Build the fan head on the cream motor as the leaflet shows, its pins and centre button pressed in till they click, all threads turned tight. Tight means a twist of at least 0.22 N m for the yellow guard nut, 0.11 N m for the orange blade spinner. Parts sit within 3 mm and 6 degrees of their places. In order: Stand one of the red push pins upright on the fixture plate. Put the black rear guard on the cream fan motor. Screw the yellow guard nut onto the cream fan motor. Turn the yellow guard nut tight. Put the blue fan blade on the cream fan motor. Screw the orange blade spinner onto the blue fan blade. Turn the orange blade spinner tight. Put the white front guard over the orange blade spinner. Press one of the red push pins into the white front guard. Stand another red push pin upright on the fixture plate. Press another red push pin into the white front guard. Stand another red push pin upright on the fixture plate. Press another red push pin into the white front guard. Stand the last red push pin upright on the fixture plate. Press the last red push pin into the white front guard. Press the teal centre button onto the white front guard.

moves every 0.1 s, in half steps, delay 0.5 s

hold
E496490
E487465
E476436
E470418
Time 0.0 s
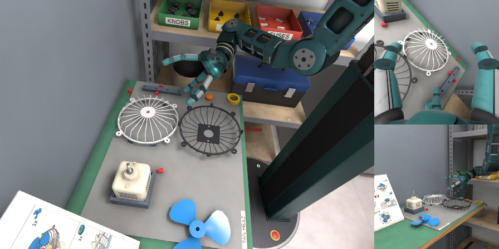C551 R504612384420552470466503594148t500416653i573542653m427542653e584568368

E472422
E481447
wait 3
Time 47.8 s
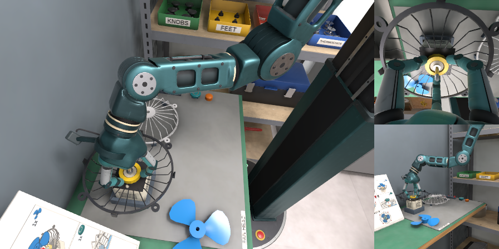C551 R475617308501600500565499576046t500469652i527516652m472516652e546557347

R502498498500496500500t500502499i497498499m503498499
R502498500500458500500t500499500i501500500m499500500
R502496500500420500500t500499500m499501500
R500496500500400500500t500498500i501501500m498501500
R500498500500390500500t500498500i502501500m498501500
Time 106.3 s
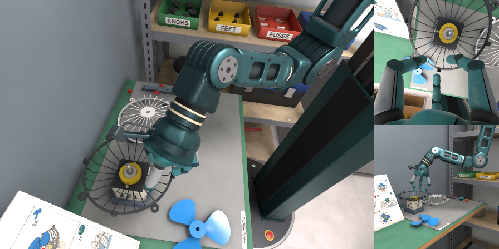C551 R494602302479598499539509592048t500468652i528516652m472516652e571560350

R522582476515454471500
R509564487510470473500
R503542494508482479500
R502520500
R502506502500498496500
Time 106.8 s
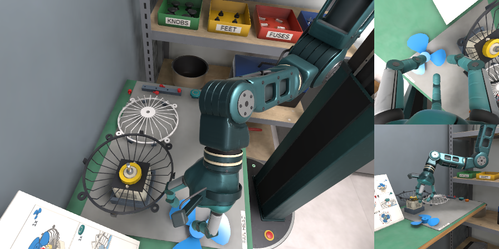C551 R511611286477597494469499595050t500467652i529517652m472516653e569560346

hold
hold
hold
hold
hold
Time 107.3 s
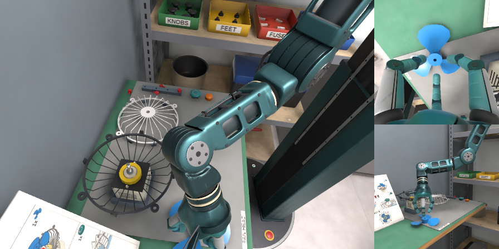C551 R515628281500600500440500580050t500467652i529517652m472516653e555554335

R504516500
R508532501
R506534501
R504530500
R502526500
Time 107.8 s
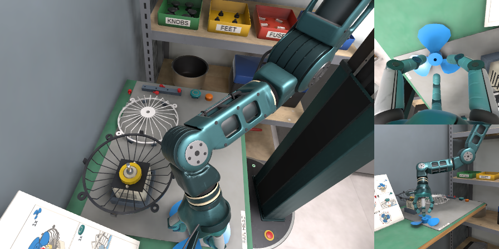C551 R516628282500600500440500580050t500467652i529517652m472516653e555553335

R500520500
R498510500
hold
hold
Rt500503500i498499500m503498500
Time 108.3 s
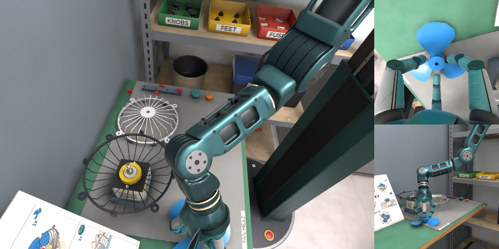C551 R517634282500600500440500580050t500467652i529517652m472516653e554553334

Rt500505500i496498500m505497500
Rt500505500i496498500m505497500
Rt500505500i496498500m505497500
Rt500505500i496498500m505497500
Rt500505500i496498500m505497499
Rt500500499i496497500m501499499
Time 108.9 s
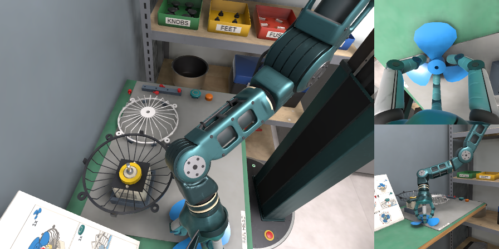C551 R517637282500600500440500580049t500467652i529516652m472516653e553552333

Rt500504498i495497498m506496497
Rt500510496i488493494m514492494
Rt500512496i487492493m515491493
hold
hold
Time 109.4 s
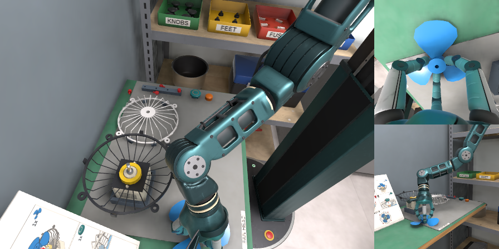C551 R517637282500600500440500580036t500474653i524514653m478513653e553552333

R500470500
R500438500
R500412500t500511496i486492494m515491493
R502396502500500502500t500513495i485491493m517490492
R500390502497500506500t500514494i483490492m519489491
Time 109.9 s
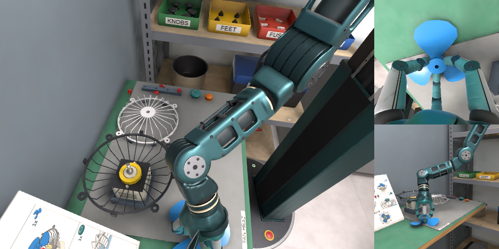C551 R517638282500600500440500580033t500475652i522513652m479512652e553552333

R493392505493502511500t500515494i482489491m519488490
R472408520488506519500
R447428537486510523500
R423458549491516513500
R409482556498520502500
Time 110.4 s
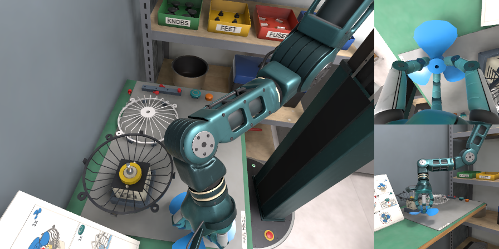C551 R517620282499600499440500580033t500475652i522513652m479512652e558555337

R403496558504520496500t500513495i485491493m516490492
R403500558507520493500t500514494i483490492m518489491
R405500556507518489500t500515494i482489491m519488490
R413498553507514485500i482489491
R432500540508508483500i482489491
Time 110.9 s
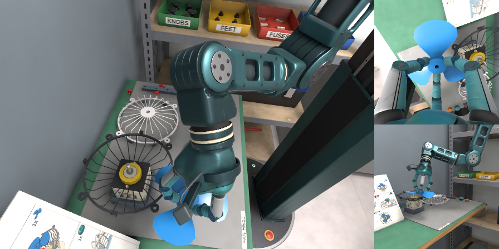C551 R508599287485598490444499583032t500476652i522513652m480512652e560557343

R456504526505504484500
R479512512503502492500
R494518503
R502512500t500513495i485490493m516490492
Rt500510496i488492494m513492494
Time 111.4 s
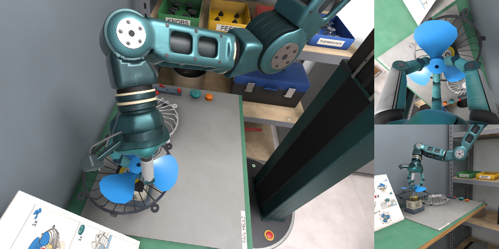C551 R483598303491600496460500591032t500476652i522513652m480512652e540548343

R500500500i488492494m513492494
Ri487492494m513492494
Ri487492494m513491494
hold
hold
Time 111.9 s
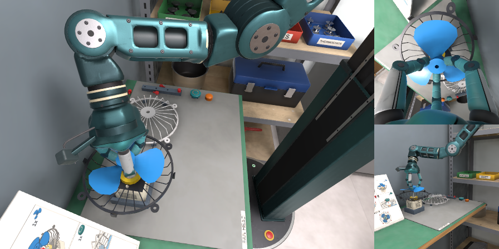C551 R475601308500600500462500593032t500476652i522513652m480512652e532542343

R504504502
R504510502
R502514502
R500512502
R500508502
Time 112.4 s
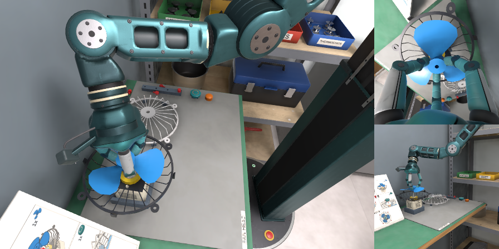C551 R475601308500600500462500593033t500475652i522513652m479512653e532542343

R500502500
hold
hold
hold
R500514500
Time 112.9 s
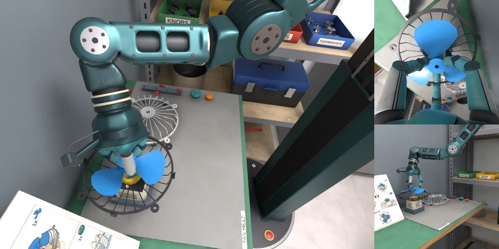C551 R475604309500600500462500593033t500475652i522513652m479512653e532543343

R500530500
R500534500
R500528500t500511495i487491493m514491493
R500514500t500511496i488492494m513491494
R502504500i488492495m513491494
Ri488492495m513491494
Ri488492495m513491494
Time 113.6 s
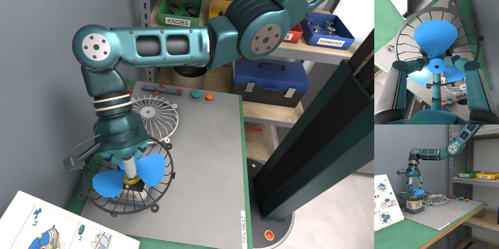C551 R475607308500600500462500593033t500475652i522513652m479512653e532542343

Rt500509497i490493496m511493496
Rt500503499i496498499m504498499
R500502500t500499500i501500500m499500500
Rt500499500
R500498500t500498500i501501500m499501500
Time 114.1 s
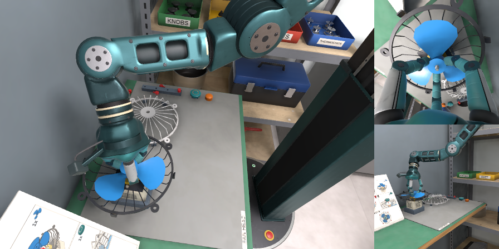C551 R475611308500600500462500593033t500476652i522513652m480512652e531542343

R500474500t500498500i502501500m498501500
R502450502500500502500t500496500i503502500m496502500
R511456517497502516500
R523478534491504529500i501501500m496502500
R539492558491510533500t500499500
R551498579493516534500
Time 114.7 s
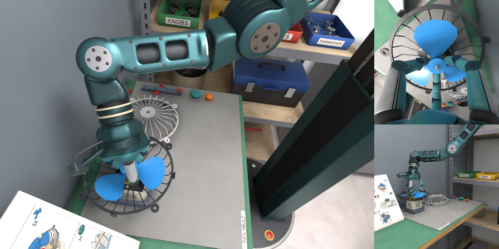C551 R475611308500600500462500593037t500473652i524514652m478513653e531542343

R558500591496520526500
R558502593498522518500
R556502591499524512500
R554502591501526506500
R556502591502530502500
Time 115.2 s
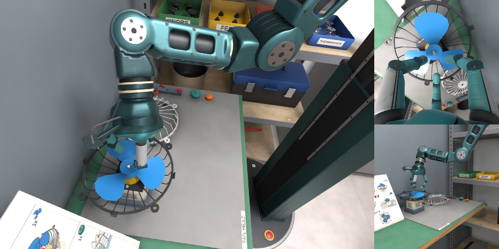C551 R479602315482598495466498594045t500469652i527515652m473515653e548553349

R556502591502532502500
R556502591502534500500
R556500593504536500500
R554500591504540500500
R554502591502542498500
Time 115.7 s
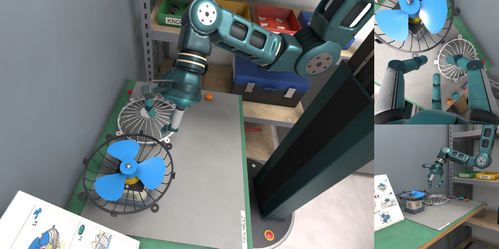C551 R493602337466594497484497599046t500469652i527515652m473516653e576561358

R554504591502542496500
R554508591500544496500
R552518591499544494500
R550532589497544492500
R545550582491538487500
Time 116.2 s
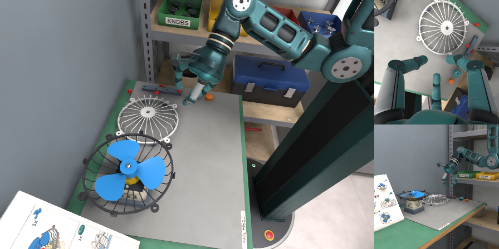C551 R510602365466594510519496598046t500469652i527515652m473516653e593561354

R538568572485532483500
R527580557480524478500
R519584538476516476500
R510570523480508480500
R505548512485504487500
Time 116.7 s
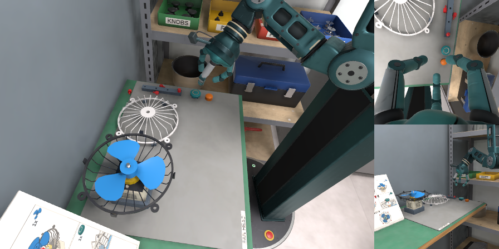C551 R523604387475595519552497585046t500469652i527515652m473516653e595560347

R502524504491502493500
R500508500
hold
hold
hold
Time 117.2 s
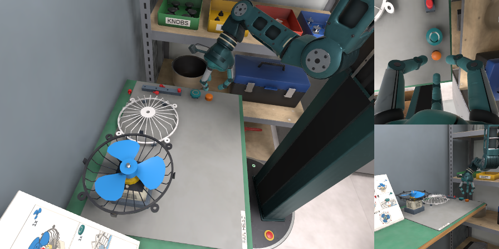C551 R532624401496600506570499571046t500469652i527515652m473516653e584562358

hold
hold
R500518498m501499499
R498534498t500504499i494497499m507496498
R496536500t500502500i498499500m503499500
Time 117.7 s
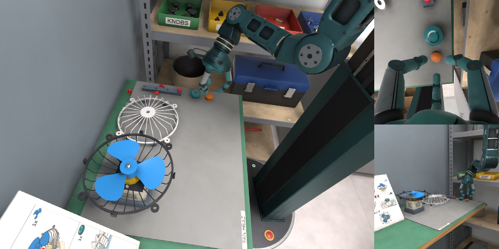C551 R532629402500600500571500571046t500469652i527515652m473516653e582562361

R498532502t500504499i495497499m505497499
R500526500t500510497i489493495m511494495
R500520500t500500501i501501500m499501500
R500512500m495503502
Rt500495502i507504503m492504503
Rt500498500m497502501
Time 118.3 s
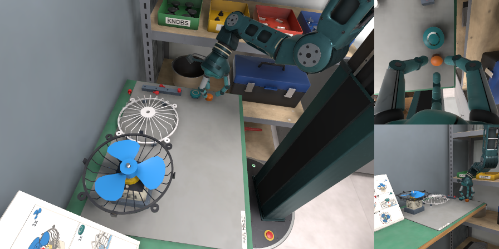C551 R532634402500600500571500571039t500471652i524514652m477514652e581562362

hold
Rt500504500i498499500m502499500
Rt500505500i496497500m504498500
Rt500505500
Rt500505500i496497500m504498500
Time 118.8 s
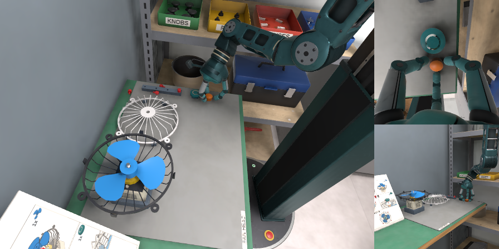C551 R532639402500600500571500571037t500473653i523513652m477513652e580561363

Rt500505500i496497500m504498500
Rt500505500i496497500m504498500
Rt500501500i499499500m501500500
Rt500504498i494497497m505497497
Rt500508496i489494494m511494495
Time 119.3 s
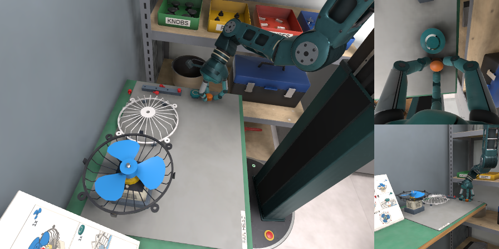C551 R532639402500600500571500571031t500477652i521512652m479512652e580561363

Rt500511494i486492492m514492493
Ri487492493
Rt500510496
hold
hold
R500472500
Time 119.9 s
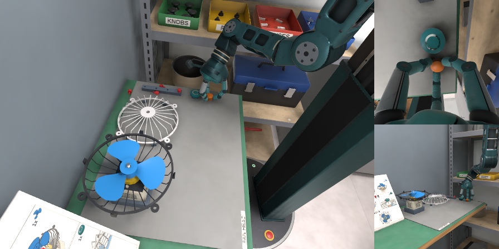C551 R532639402500600500571500571024t500481652i518510652m481511652e580561363

R496442500506496503500
R484426503529474515500
R470422503552450529500
R460422498561436532500
R453424492562430530500
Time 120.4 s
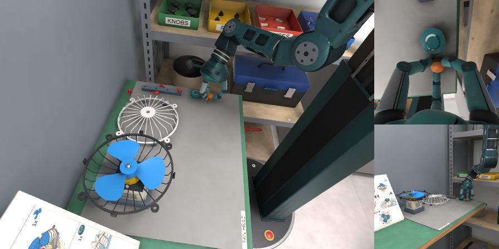C551 R532639402500600500571500571023t500482652i517510652m482511652e580561363

R443428485558426527500
R438436476556424523500
R435446466555420519500
R434452454553418519500
R433460444549418516500
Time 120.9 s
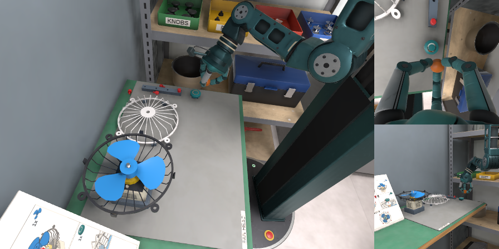C551 R526620403479594528547484587023t500482652i517510652m482511652e589561352

R436468434549416514500
R436478426547414514500
R439486418545414512500
R443492413545414512500
R450496409545414510500
